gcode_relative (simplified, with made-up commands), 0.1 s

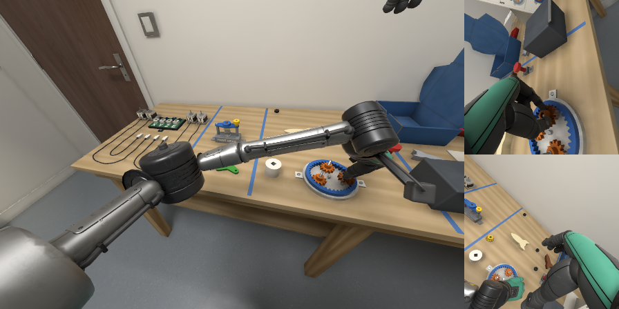R 520 -142 388, 0 1 -100, 99 16 1, 96, tips 15 -12 123, 21 106 124, 4 106 125, -13 107 122, -28 104 102. L 539 -191 55, 25 12 -96, -49 87 -1, 4, tips 15 -34 124, 15 -61 125, 7 -44 66, -10 -42 58, -21 -41 53. Base. Camera 205 23 384, 72 23 -66, 25 -97 -7

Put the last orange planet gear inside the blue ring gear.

T2 G91 G1 X0.3 Y0.0 Z-3.9 A0.0 B0.0 C0.0 S0.0
